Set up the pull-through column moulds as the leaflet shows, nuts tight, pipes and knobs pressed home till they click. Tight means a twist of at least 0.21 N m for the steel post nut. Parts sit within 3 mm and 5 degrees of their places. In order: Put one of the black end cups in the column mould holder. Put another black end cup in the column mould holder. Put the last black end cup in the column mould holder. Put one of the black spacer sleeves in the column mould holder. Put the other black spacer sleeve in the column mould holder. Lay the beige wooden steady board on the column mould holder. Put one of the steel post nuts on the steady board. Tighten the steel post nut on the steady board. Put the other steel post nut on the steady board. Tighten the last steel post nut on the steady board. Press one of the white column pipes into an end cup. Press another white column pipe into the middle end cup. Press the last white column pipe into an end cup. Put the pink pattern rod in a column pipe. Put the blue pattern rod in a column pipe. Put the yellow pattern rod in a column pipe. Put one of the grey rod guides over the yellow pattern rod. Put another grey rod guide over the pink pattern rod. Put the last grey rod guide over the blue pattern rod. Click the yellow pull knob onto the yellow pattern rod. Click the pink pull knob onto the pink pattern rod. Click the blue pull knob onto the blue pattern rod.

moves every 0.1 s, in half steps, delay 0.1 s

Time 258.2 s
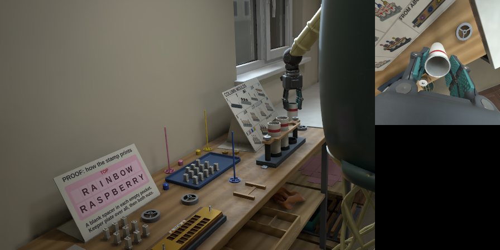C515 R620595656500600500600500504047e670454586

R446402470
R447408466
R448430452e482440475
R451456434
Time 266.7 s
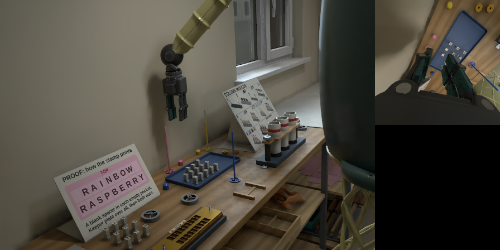C515 R484577580500600499590499457033e575441558

R455496489500506502500e477522492
R479496495
hold
R499498498
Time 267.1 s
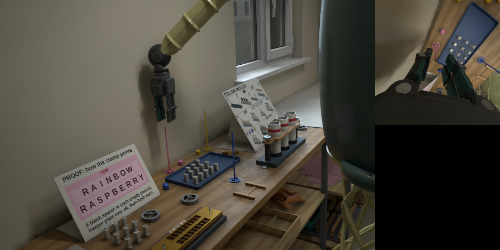C515 R475577577500600499589499454033e569447556

hold
hold
hold
hold
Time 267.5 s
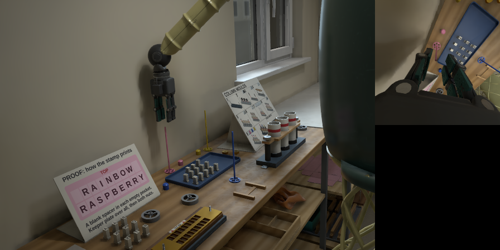C515 R475577577500600499589500454033e569447556

R501524504
R501548511500500500485
R500558508
R500550502
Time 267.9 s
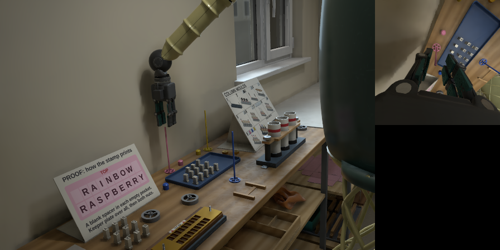C515 R475583578500600499589500454030e569451557

R500530498
hold
hold
R500498500500500500481
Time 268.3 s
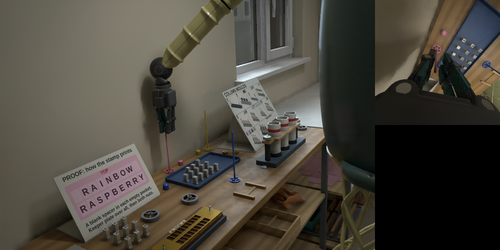C515 R475589578500600499589500454018e567456558

hold
hold
hold
hold
hold
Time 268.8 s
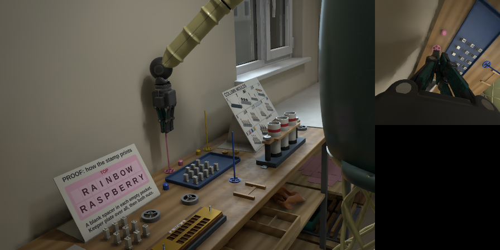C515 R475589578500600499589500454005e567456558

R500472500e502476492
R502444499
R518434501500498498500
R540442504500494498500
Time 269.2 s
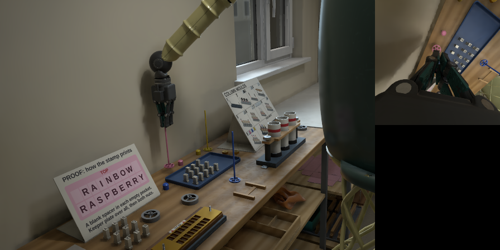C515 R476581578500600500589500454005e568451557

R568450509500490500500
R593458509498486500500e575436523
R605460510498484500500e583438523
R605460510498484500500e587442522
